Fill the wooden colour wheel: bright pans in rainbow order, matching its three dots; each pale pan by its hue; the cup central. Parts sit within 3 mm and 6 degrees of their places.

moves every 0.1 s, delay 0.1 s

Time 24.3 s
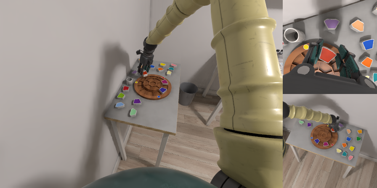C545 R506632448484596521580501560048e552497353

R537500501500532499500
R532501501500528499500
R523503500500520499500
R515503500500513499500
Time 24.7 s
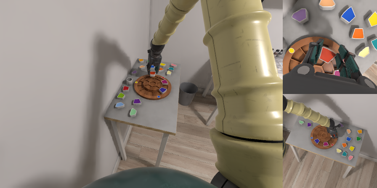C545 R522633449495596526599501516048e542493349

R508502500500507499500
R503502500500503499500
hold
hold
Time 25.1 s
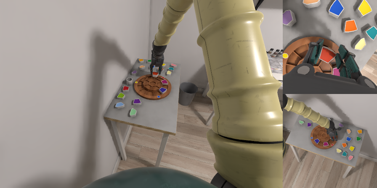C545 R527634449500597526600500503048e537493349

hold
hold
hold
R500505500500501500500
R500510500
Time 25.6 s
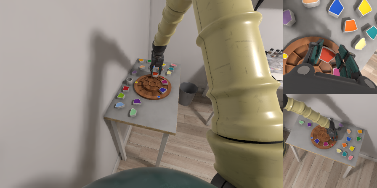C545 R527634449500597526600500502048e537494349

R499511500500501500500
R499509500
R500508499
R500509499
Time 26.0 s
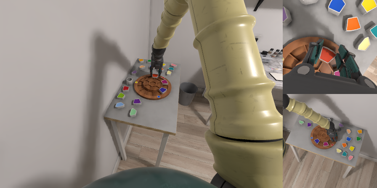C545 R527639449500597526600500501048e536496351

R500507500
R500503500
hold
hold
hold
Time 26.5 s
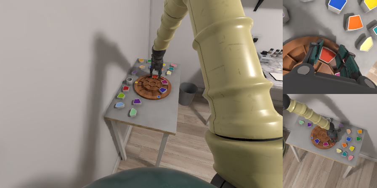C545 R527641449500597526600500501048e536498352

R500500500500500500510
R500500500500500500509
hold
hold
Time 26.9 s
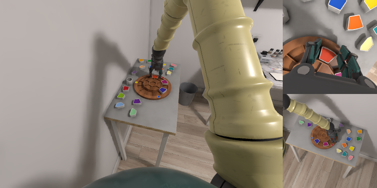C545 R527641449500597526600500501057e536498352

R499495499
R499487499
R498483495
R494486487499501500500
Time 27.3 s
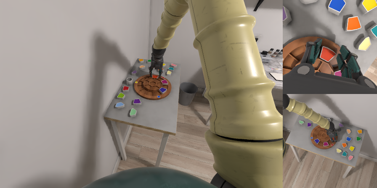C545 R527638448500596526600500501057e536496351

R488491476497502500506
R482494464496502500500
R478495455495503500500
R476497449494504500500
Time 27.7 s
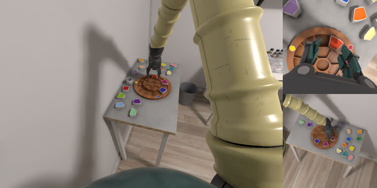C545 R521634436500597522600500498063e532490344

R475500447494504500500
R475501446494504500500
R475500446494504501500
R475500446494504501500
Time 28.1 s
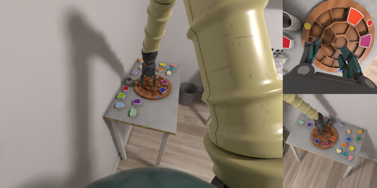C545 R511634413502599515600500492063e523482334

R474502446493503501500
R474504447493503501500
R476505450494503501500
R479505456495503501500
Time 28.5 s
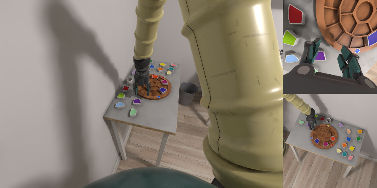C545 R500636390501600506599500487063e516477325

R484506465495503501500
R488506476
R493504486498501500500
R496502493
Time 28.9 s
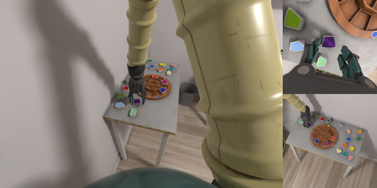C545 R494638377500600501599500484063e511475320

hold
hold
hold
hold
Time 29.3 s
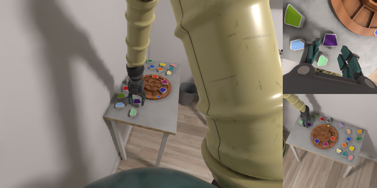C545 R493638376500600501599500484063e510475319

R499504500
R499510501
R500512501
R500511500
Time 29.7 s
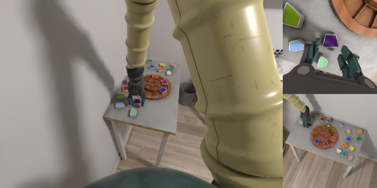C545 R493641376500600500599500484063e510477321

R500507499
R500504500500500500478
hold
hold
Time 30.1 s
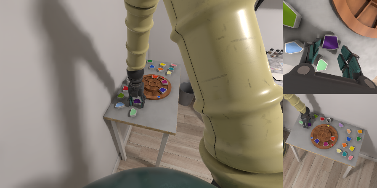C545 R493644376500600500599500484060e509479324

hold
R499498500
R499491500
R501483500500499500492
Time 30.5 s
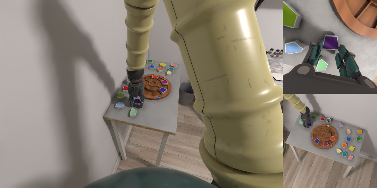C545 R493643376500600500599500484048e509479323

R508477504500495500500
R516477511500490500500
R527482520499483500500
R536490526499477500500
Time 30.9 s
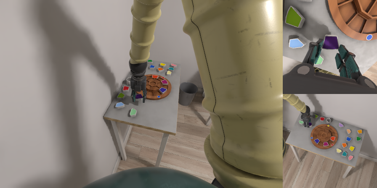C545 R498634380500600501600500495048e515474320

R543496530500472500500
R547499532500470500500
R548499533500470500500
R548500533500470500500
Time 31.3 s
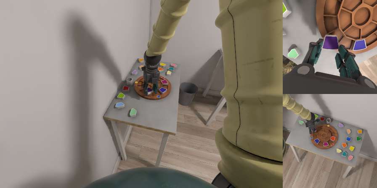C545 R517632393500600499593500536048e537474329

R547500533501469500500e560514517
R546500533501470500500e558516514
R542501530501473499500e550517512
R535502525500477499500e541516510
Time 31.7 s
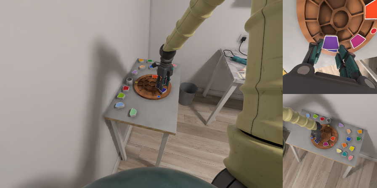C545 R537632408499600500568501573048e563480337

R524502518500483500500
R516502511501489500500
R508502506501494499500
R503501503
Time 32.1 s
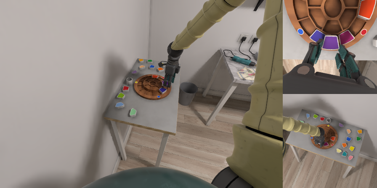C545 R547634415500600500550500587048e578486340

hold
hold
R499500499
hold
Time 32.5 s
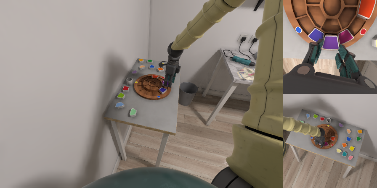C545 R548634415501600500549500587048e578487341

hold
hold
R500505500500499501500
R500510500
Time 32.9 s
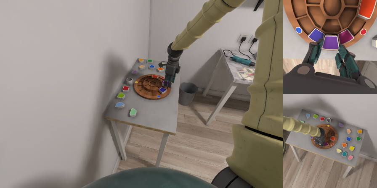C545 R548634415500600500549500587048e578487341

R500512501
R500509500
R500506499
R500504499
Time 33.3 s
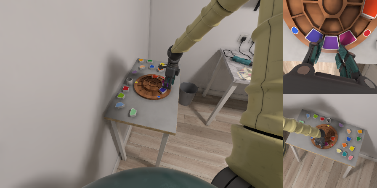C545 R548639415500600500548500588048e578489343

hold
R499501500
hold
hold
R500500500
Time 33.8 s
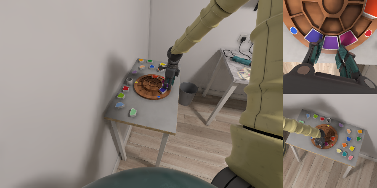C545 R548640416500600500548500588048e578490344

hold
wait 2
R500500500500500499510
R500500500500500499509
R500500500500500500500
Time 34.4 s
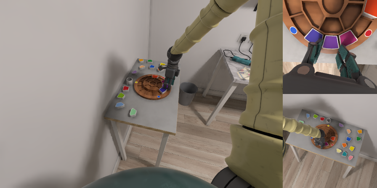C545 R548640416500600500548500588057e577490344

hold
R500499499
R499494499
R498488499
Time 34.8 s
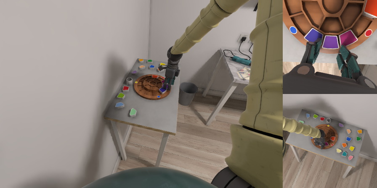C545 R548640415500600500548500588057e577490344

R491487498500499501500
R481489496501498501500
R469493494501496502500
R457495491501495503500
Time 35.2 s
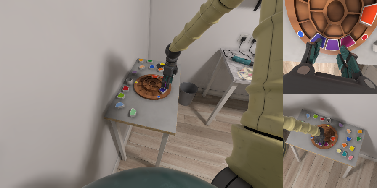C545 R542635414499600501546500589057e576487342

R451497488502495504500
R448499488502494505500
R446500488502493505500
R446500488502493505500
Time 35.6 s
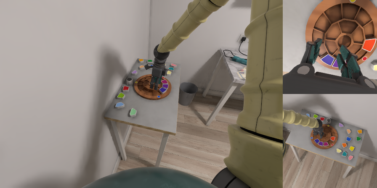C545 R521634409493600503538500592057e569485342

R446499488502494505500
R446499488501494505500
R446500488501494505500
R447501488501494505500
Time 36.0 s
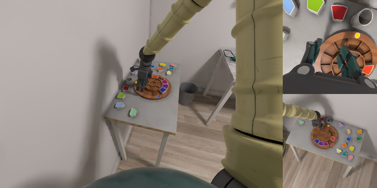C545 R498634404486599504529500596057e559486343

R446502488502493506500
R447503488501493506500
R453503489501494505500
R460503492501496504500
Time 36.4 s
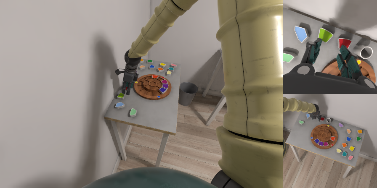C545 R475635398479598504520500598057e550488345

R470503493500497503500
R481502496500498502500
R491501498
R496501499
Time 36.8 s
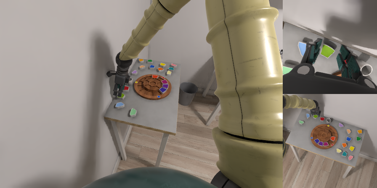C545 R464636396475597504516500599057e543490347

R499500500500499501500
hold
hold
hold
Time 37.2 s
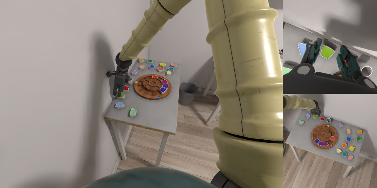C545 R463637396475597504515500599057e543491347

R498506500
R498511501
R498515501
R498515501
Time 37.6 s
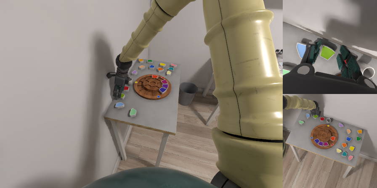C545 R463639396475597504515500599057e542492348

R498510500
R498506500500499500484
hold
hold
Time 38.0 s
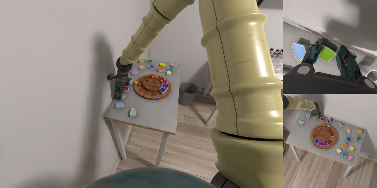C545 R463643396474597504515500599048e541494350

hold
R498500500
R498493500500500500491
R499485500500499500500
R504477504500495501500
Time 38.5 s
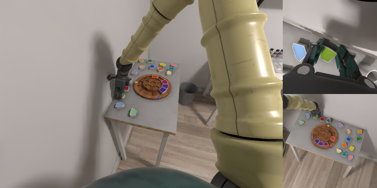C545 R463642396475597504516500599048e541494349

R513475509500490501500
R526481517500484500500
R535490521500478500500e560522515
R541496524500475500500
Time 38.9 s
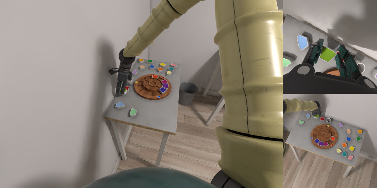C545 R469633400475597501501500600048e554493350

R543499526499474501500
R539501524499476500500
R533503520500479500500
R523502514501485500500
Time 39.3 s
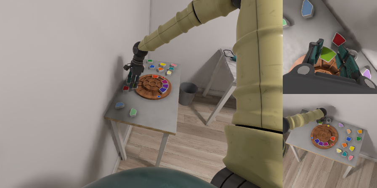C545 R487632411476596490465500593048e578507357

R515502509500490499500
R507502505500494499500
R503502502
R501501500
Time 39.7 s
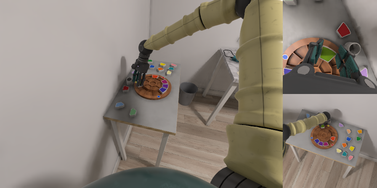C545 R494633416478597487449500586048e585513359

R500500500
hold
hold
hold
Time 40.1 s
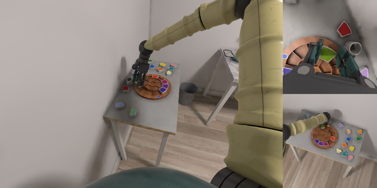C545 R495634416478597487449500586048e585513359

R501504499
R502508499
R501510500500501500500
R500509500
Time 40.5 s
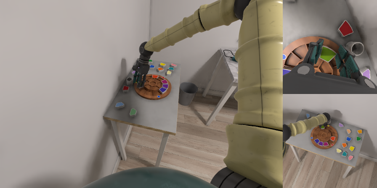C545 R495636416478597487449500586048e585514359

R500509500
R500509500
R500506500
R500503499
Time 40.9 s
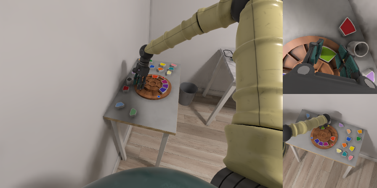C545 R495641416478597487449500586048e584515360

hold
hold
hold
R500501500500500500510
R500501500500500500509
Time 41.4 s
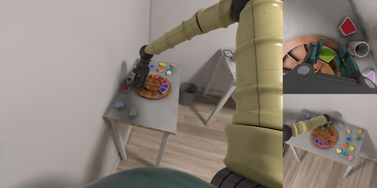C545 R495641416478597487450500586048e584516360

hold
R499500499
R499495499
R499487500
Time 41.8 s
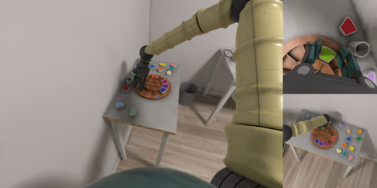C545 R495641416478597487450500586057e584516360

R496480500500503500500
R491477499500508499500
R482480498500516498506
R472488497501524498500
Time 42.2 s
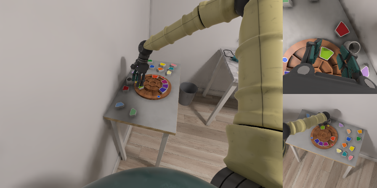C545 R493633416477597489457500590057e583511358

R465496497501530498500
R463503498501534497500
R464509498500533497500
R467513498500530498500
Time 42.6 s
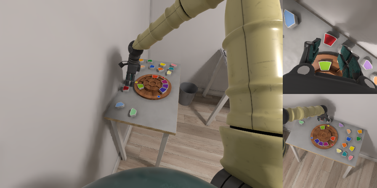C545 R478632415478598500502500600063e563500354

R475512499500523498500
R483508499501516499500
R490504499501509499500
R496501499500504500500
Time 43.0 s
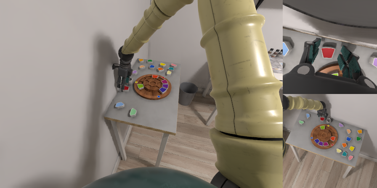C545 R468637414482598507533500595063e541496351

hold
R499500500
R498500500500500499500
hold
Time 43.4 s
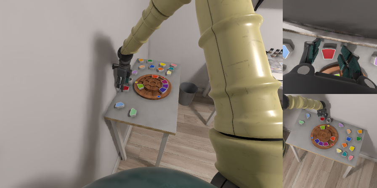C545 R468637414482598506534500594063e539495350

hold
R498505500
R498510499
R497513499500501500500
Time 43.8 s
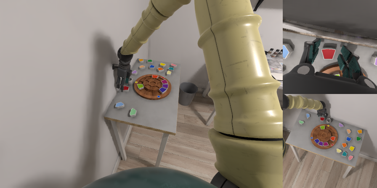C545 R468638414482598506534500594063e539496351

R498513500
R498510500
R498507500501501499478
hold
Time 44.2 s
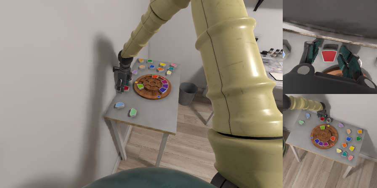C545 R468642413482598506534501594063e538498352

hold
R498501501
R498500501
R498493501500500499492
R499485501500501499500e504492495
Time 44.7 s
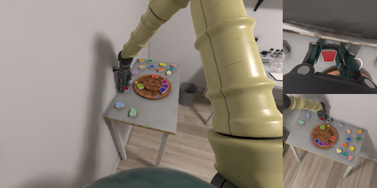C545 R468642413482598507535500594048e537498352

R505477503500507500500
R513475506500514500500
R526481510500523500500
R536489514500531499500
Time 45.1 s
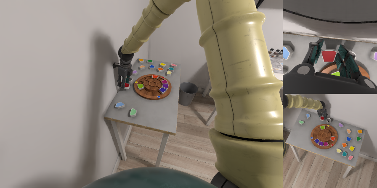C545 R470634415482598509544500590048e539493348

R542495517500537499500
R545498518500540499500
R546499517500540500500
R546499518501540499500
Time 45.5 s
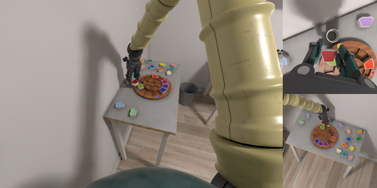C545 R488632422489598516584500555048e534487342

R547499518501541499500
R546499518500541499500
R546499518500541499500
R546500518500541499500
